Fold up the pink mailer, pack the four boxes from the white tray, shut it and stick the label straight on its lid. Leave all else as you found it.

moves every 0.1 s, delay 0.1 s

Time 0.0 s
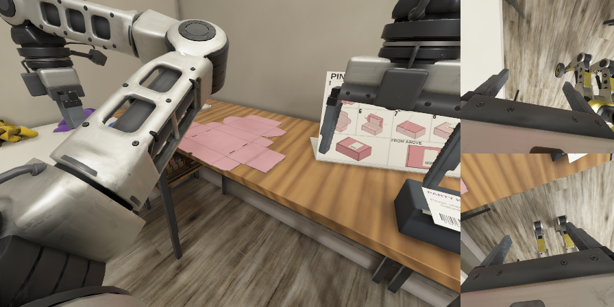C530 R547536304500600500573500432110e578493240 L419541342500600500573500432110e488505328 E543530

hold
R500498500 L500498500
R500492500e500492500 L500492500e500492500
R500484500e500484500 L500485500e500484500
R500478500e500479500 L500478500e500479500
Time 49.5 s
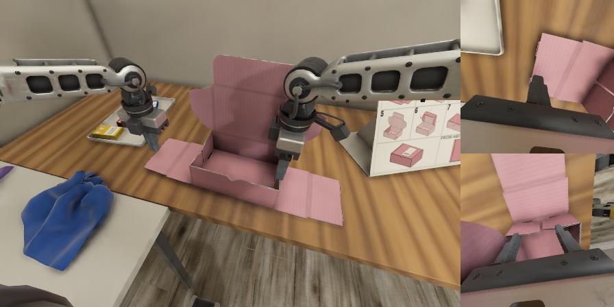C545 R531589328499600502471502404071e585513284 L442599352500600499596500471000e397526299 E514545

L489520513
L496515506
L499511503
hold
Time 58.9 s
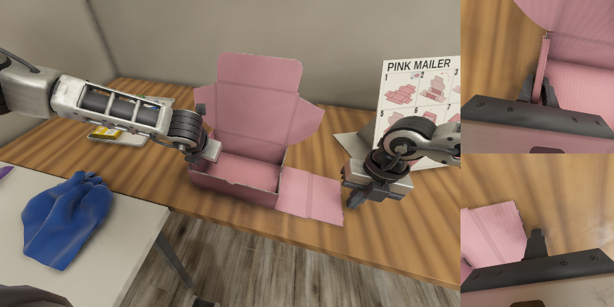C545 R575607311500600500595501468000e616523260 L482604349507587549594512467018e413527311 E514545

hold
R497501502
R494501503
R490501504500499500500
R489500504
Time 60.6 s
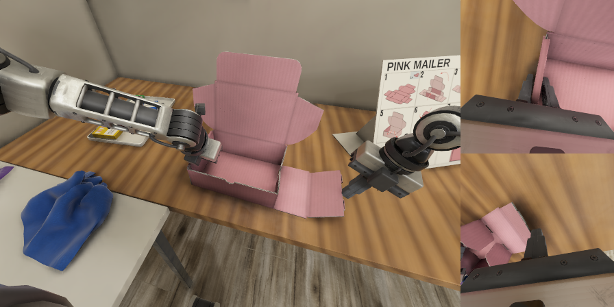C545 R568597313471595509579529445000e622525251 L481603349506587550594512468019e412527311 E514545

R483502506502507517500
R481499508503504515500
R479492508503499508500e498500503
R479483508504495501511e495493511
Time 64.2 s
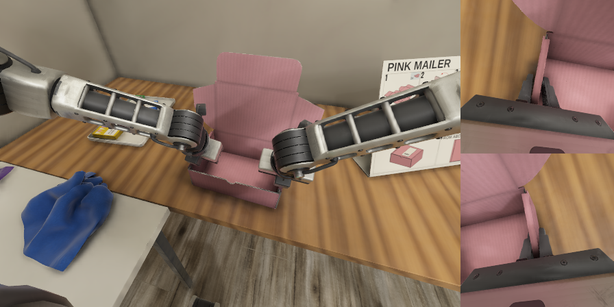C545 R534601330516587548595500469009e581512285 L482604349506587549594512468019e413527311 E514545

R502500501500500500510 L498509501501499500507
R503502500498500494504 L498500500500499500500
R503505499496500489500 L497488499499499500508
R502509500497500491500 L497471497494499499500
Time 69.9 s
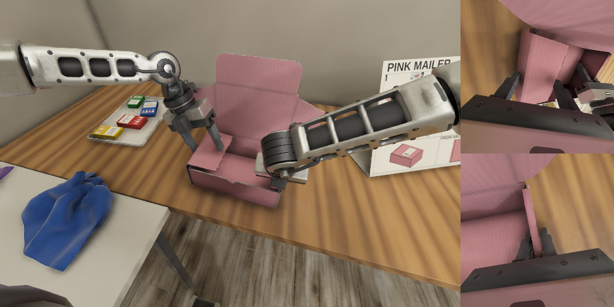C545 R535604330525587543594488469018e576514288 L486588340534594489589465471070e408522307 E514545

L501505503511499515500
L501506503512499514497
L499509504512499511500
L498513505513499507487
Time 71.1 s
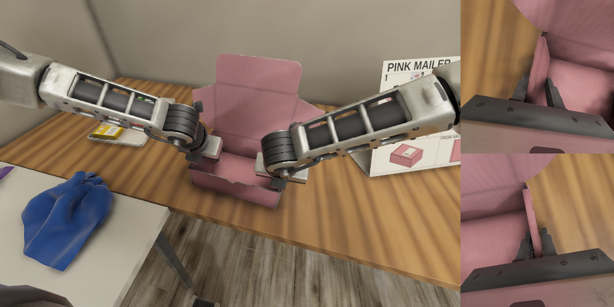C545 R535604330525587543594488469018e576514288 L484602346515587547595500469032e412522310 E514545

L496498503500500500490
L496497502500501500490
L495497503500500500490
L497497502500500500493
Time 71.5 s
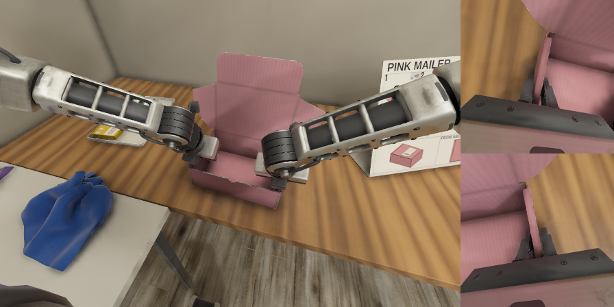C545 R535604330525587543594488469018e576514287 L482601347515587547595500469014e410522309 E514545

L498498502500500500494
L500498502500500500495
L500499502500500500495
L500499502500500499500
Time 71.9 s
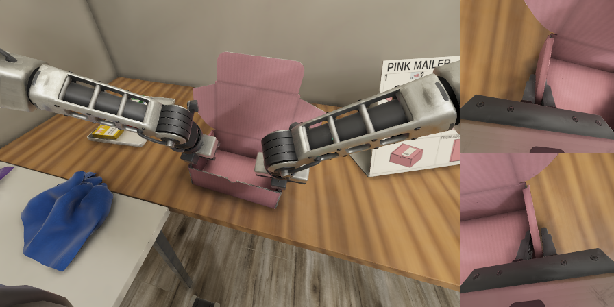C545 R535604330524587543595489469018e576514287 L482601347515587548595501469009e410522308 E514545

hold
L499500502500500500510
L498502502502500505504
L497506502503500510500e516496508
L498510501503500508500e517499508
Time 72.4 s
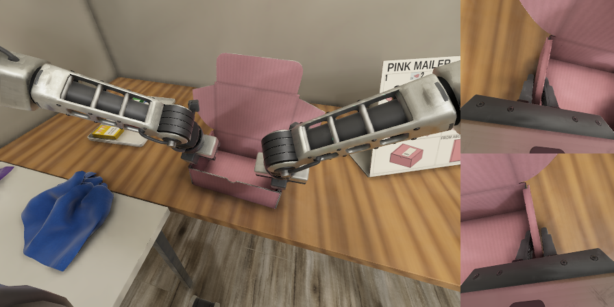C545 R535604330524587543595489469018e576514288 L482601348512586549595505469013e411522309 E514545

L499514501e510504505
L499519501e504509503
L499521501
L499522501499500501496
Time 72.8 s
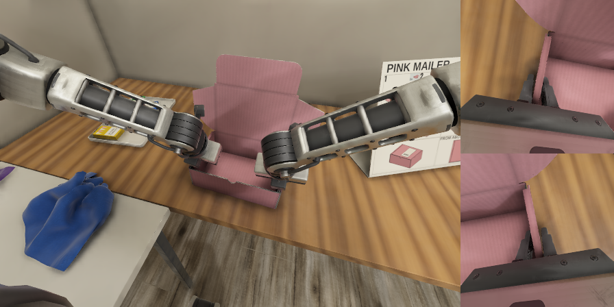C545 R535604331525587543594488469018e576514288 L481604348507585552594511469016e415522312 E514545

L500522501499500501505
L500521502
L500520502502500501510
hold
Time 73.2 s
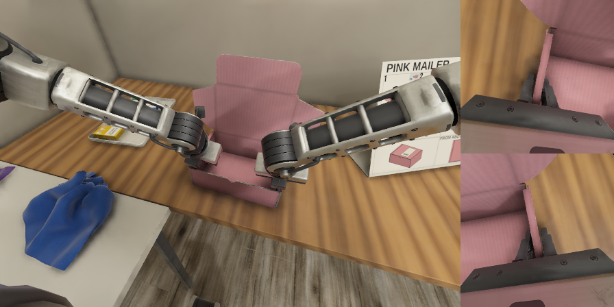C545 R535604331525587543594488469018e576514288 L481605348506587549594511469016e416522312 E514545

hold
hold
hold
L500520503503499500492
L500521503
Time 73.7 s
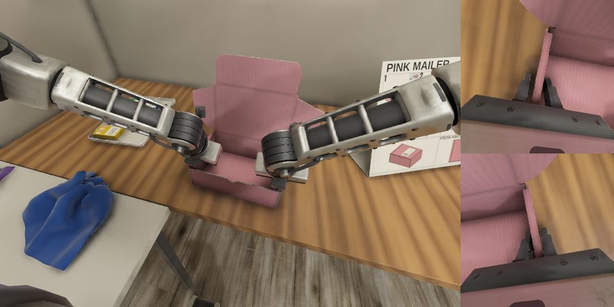C545 R535604331525587543594488469018e576514288 L481605348506587549594511468026e416522312 E514545

L500522503
L499523503
L499524503
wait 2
L499523503
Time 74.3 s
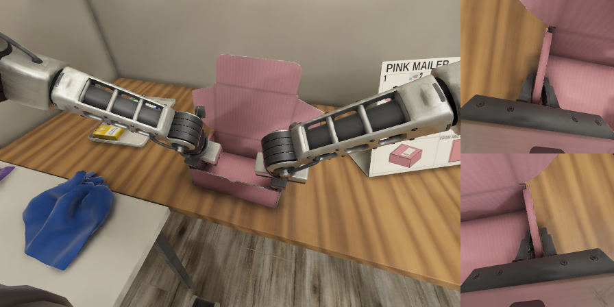C545 R535604331525587543594488469018e576514288 L481605348506587548594511468018e416522312 E514545

L499519503
L499515503
L499511504
L500509504
L500509503
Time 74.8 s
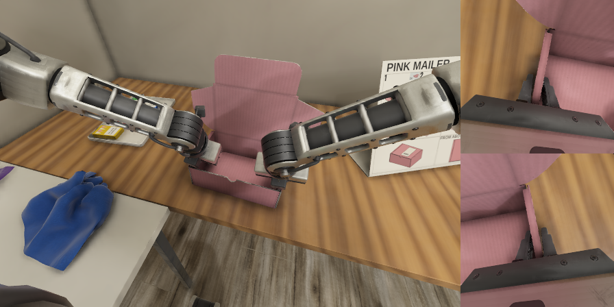C545 R535604331525587543594488469018e576514288 L481604348506587548594511468018e416522312 E514545

L500509503
hold
hold
R502503501502500500505 L500504502501499500505
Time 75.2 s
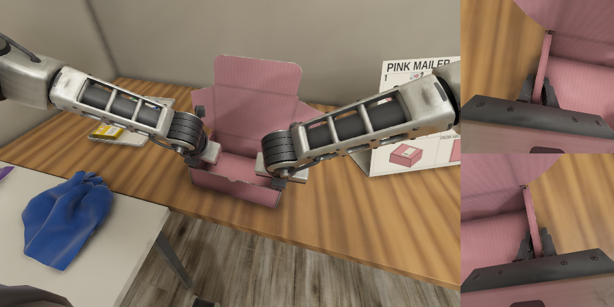C545 R535604331525587543594488469018e576514288 L481604348506587550594512469018e416522312 E514545

R502497501502500501515 L500497501500499499514
R501488501502500504500 L501488501498499496500
R499482500501500507503 L501482499496500493504
R498484499500500508500 L501483498496500493500
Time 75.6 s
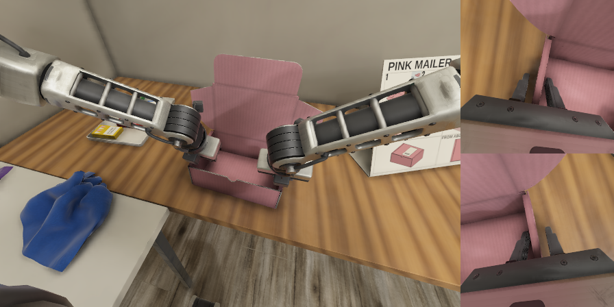C545 R535600330521588543595493469036e578512286 L481600347508588547595507469037e414520310 E514545

R498490499500500507500 L501490498497500495500
L501496499498500497500
R499499500
hold
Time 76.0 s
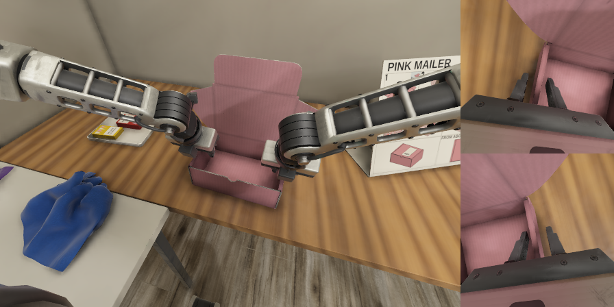C545 R535597330514589543595500469036e584509283 L481597347514589543595500469036e409519307 E514545

L500501500
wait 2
R500502499 L500501499
R499502499 L499501499
L499501499
hold
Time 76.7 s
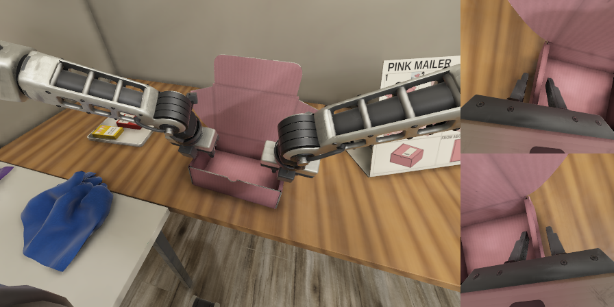C545 R534597329514589543595500469036e583510283 L481597346514589543595500469036e409519307 E514545

hold
R500491497496500501500 L499489496495500502500
R498480493492500503504e505486493 L496477493490500504505
R498469486488500505500 L489468494488499504500
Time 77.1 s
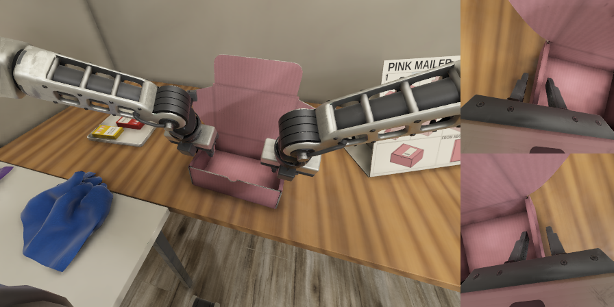C545 R534594328513591540595500469036e584509283 L481593345513591539595500469036e409518307 E514545

R498464478485500505500 L480469499488497504506
R502470466485499504500 L466482510492494503500
R506479456487498504500 L454498522497491501505
R508486449489498503500 L447508528500489500500e477508484
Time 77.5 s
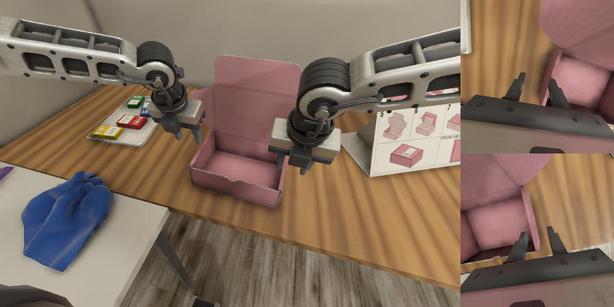C545 R534581317507598521595500470040e590502277 L470584347506596527597500475052e404512303 E514545

R509489447490499503500 L446510529502489500505
R510490446490499503500e522494477 L446509530502490500500
R510491449490498502500e521494477 L445510530502489500505
R508493459492498502500 L446510530502489500500
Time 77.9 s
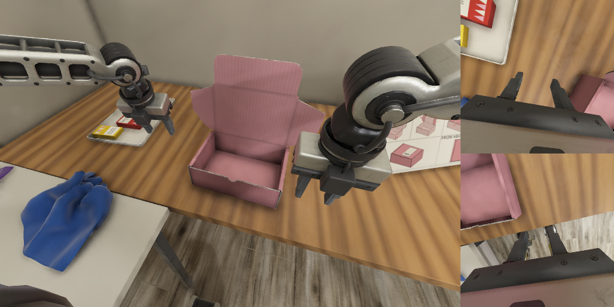C545 R538575295501600507596501472040e600498268 L446587360503596529600500490062e395516296 E514545

R505495472495499501500 L446510530502489501505
R503498485497500500500 L446509530502490501500
L446509530502490500506
L446509529502489500500
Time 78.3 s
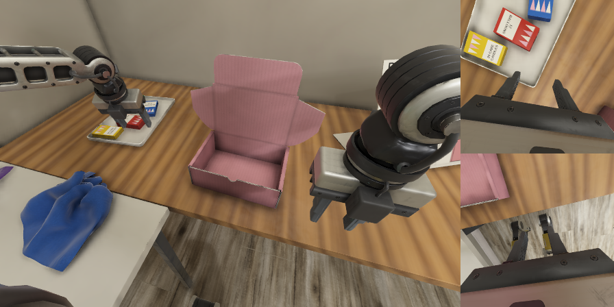C545 R540573284500600500596500474040e605498262 L423591372498595531600500506073e392521293 E514545

L449509529503489500500
L459507523502492501500
L471505517501494501500
L486502509501497500500
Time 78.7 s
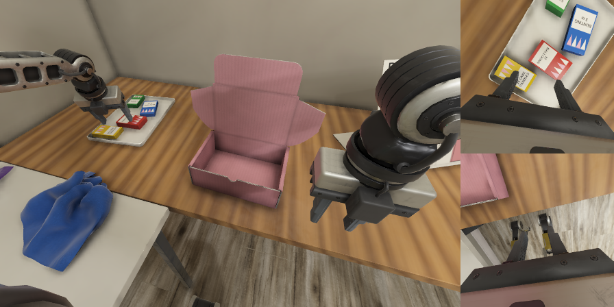C545 R540574284500600500596500473040e605498262 L403595383493594533598500520073e394524296 E514545

L495501503501499500503
hold
L501500500
hold
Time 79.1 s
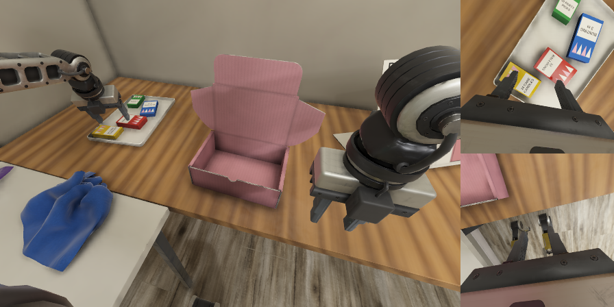C545 R540574284500600500596500473040e605498262 L400595384492594533598500522076e395525297 E514545

hold
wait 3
R500499500 L501499500
hold
hold
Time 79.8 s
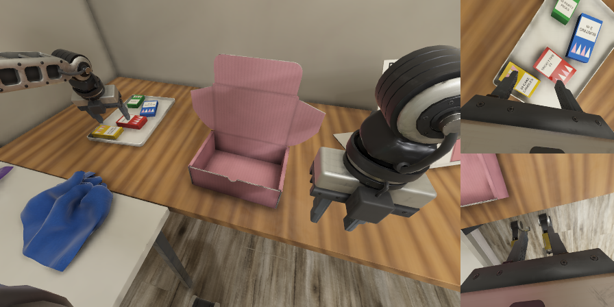C545 R540574284500600500596500473040e605498262 L400595384492594533598500522076e395525297 E514545

hold
B504500499
B516500496
L500501501 B532500491
B546500488
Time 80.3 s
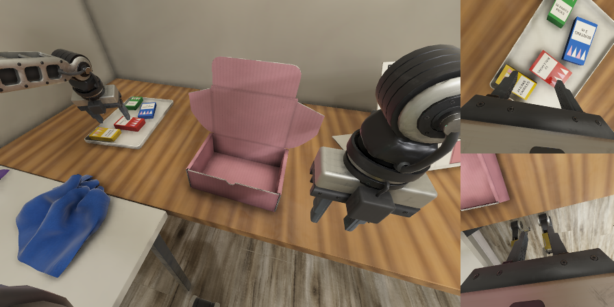C545 R540573285500600501596500473040e605498261 L401595385493594534598500522076e394525295 E514545

B552499486
B549499487
B539499489
R500499499 B524500494
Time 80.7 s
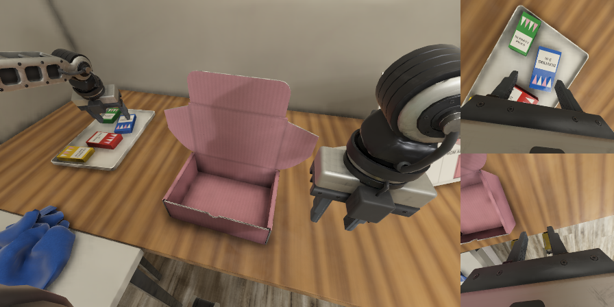C545 R540573284500600500596500473040e604498260 L400595384492594533598500522076e394525294 E514545

hold
hold
hold
hold
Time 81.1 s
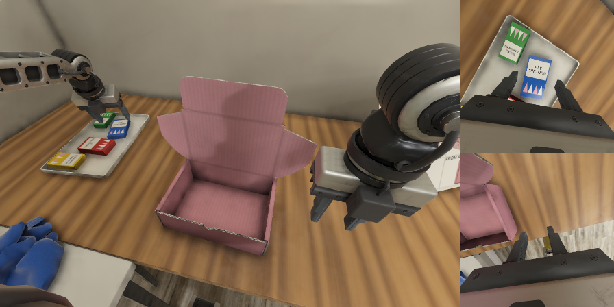C545 R540573284500600500596500473040e606498262 L400595384492594533598500522076e395525297 E514545

hold
hold
L500505499
L500511499500501500500
L500517499
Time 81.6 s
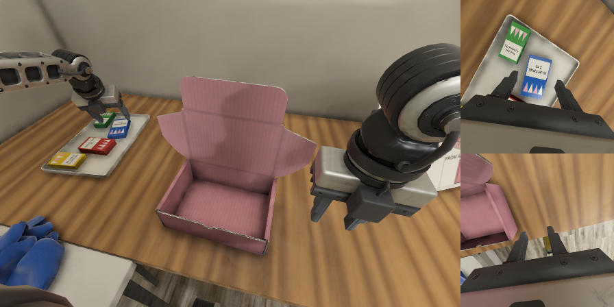C545 R540573284500600500596500473040e605498262 L400596384492594534598500522076e395525297 E514545

L500518500500501500500
L500516500
L500512500500501500475
hold
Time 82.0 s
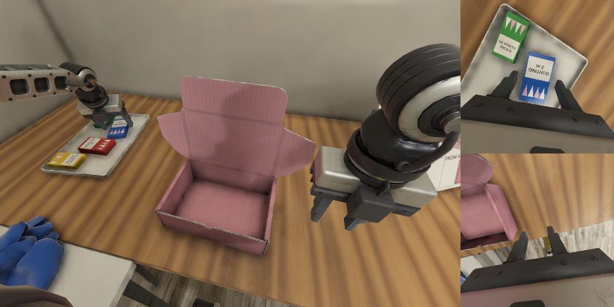C545 R540573284500600500596500473040e605498262 L400603384493594533598500520076e395528298 E514545

L500502499500500500500
hold
L500500499
L500494500500500500496
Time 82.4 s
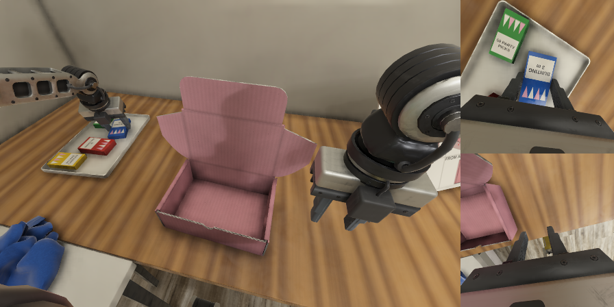C545 R540573284500600500596500473040e605498262 L401604384493594534598500520054e395529298 E514545

L500487499499500500500
L505478493497500499500
L511473484494499498500
L521475471489499498500
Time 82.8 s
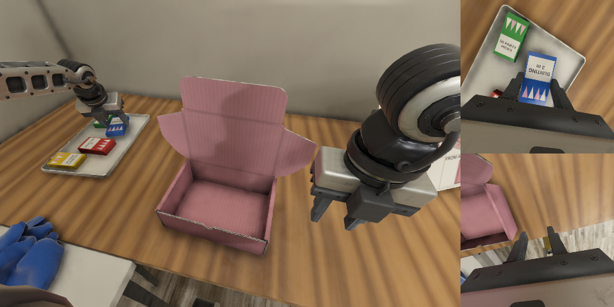C545 R540573284500600500596500473040e605498262 L401599383494595532598500520054e394527297 E514545

L529479459485499497500
L534482453484500497500
L535483452485499497500e494489491
L536483452488499497500
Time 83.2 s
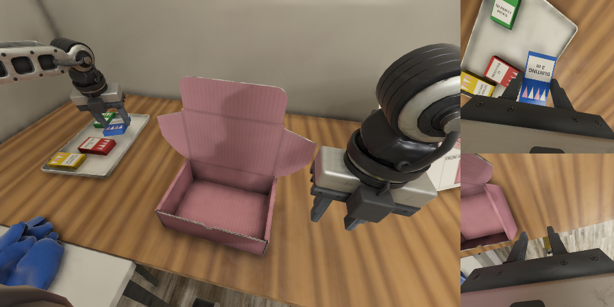C545 R540573284500600500596500473040e605498262 L413589367497599514598500521054e391522292 E514545

L536484451491499498500
L537485452494499499500
L539486453
L540487454
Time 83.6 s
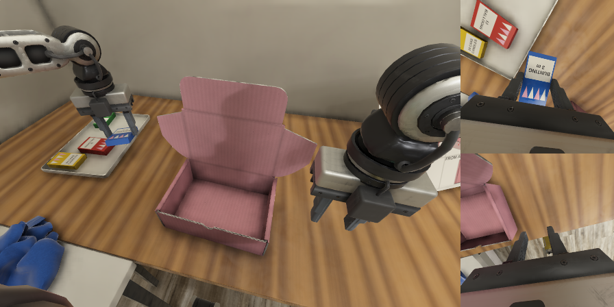C545 R540573284500600500596500473040e606498262 L428582347499600501597500522054e387520288 E514545

L541488455500499499500
L543489456502499500500e503491502
L544491458504499501500e509485508
L547495462508499501500
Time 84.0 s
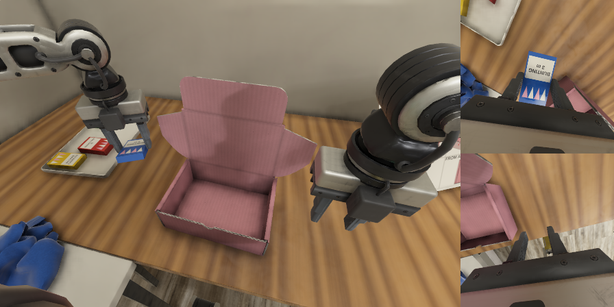C545 R540573284500600500596500473040e606498262 L446577328499600502597500523054e387518286 E514545

L550500467511500502500
L553506474513500503500
L554512481514499503500
L548520487513499502500e566485539
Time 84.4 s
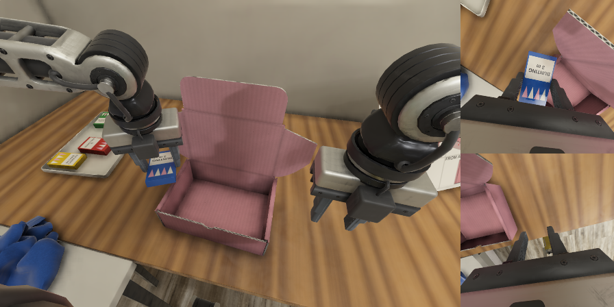C545 R540573284500600500596500473040e606498262 L466576314495598518597501524054e399509297 E514545

L540527492510500501500e563495531
L524537495506500501500
L510543498
L502543500
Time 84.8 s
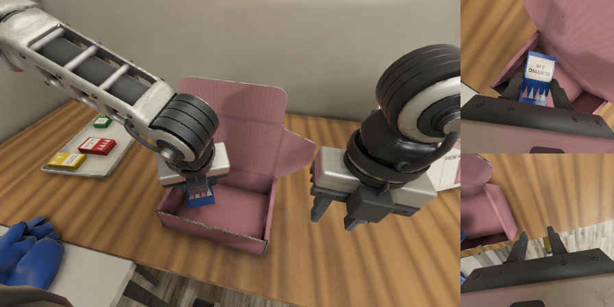C545 R540573284500600500596500473040e605498262 L483588310491594533597501525054e424508311 E514545

L500538500
L500526500
L500514500
L500505500
